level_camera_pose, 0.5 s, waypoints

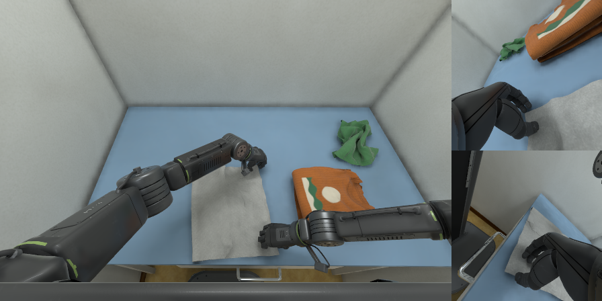R 145 677 118, 2 100 0, -100 2 9, 26, tips 12 20 104, 18 59 105, 4 59 105, -11 59 102, -23 61 92. L 117 677 398, 0 100 0, -91 0 -40, 26, tips 13 -21 104, 18 -59 106, 4 -58 105, -11 -59 102, -24 -61 91. Base. Head 0 54. Camera 1498, 0 82 58, 100 0 0
R536669280502600500400502509026t500500500i500500500m500500500r500500500l500500500 L529669350500600500409500460026t500500500i500500500m500500500r500500500l500500500 B500500500 E500500

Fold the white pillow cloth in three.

R536671279502600500400502509027m500501500 L529671350500600500409500459026t500501501
